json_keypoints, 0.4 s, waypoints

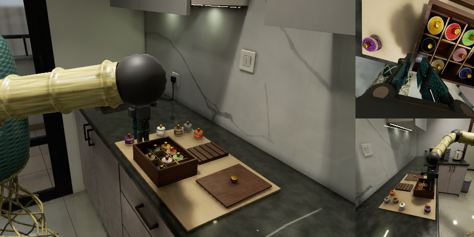R 608 43 120, 0 -1 -100, 27 -96 1, 23. Base. Camera 458 -1013 656, 26 88 -39, 96 -27 3
{"arm": {"points": [607.4, 43.8, 239.7, 601.9, 63.2, 119.6, 613.5, 22.3, 119.9]}, "base": [0.0, 0.0, 0.000]}

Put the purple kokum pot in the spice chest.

{"arm": {"points": [568.4, 180.0, 225.5, 561.6, 207.3, 105.5, 576.7, 153.5, 105.5]}}
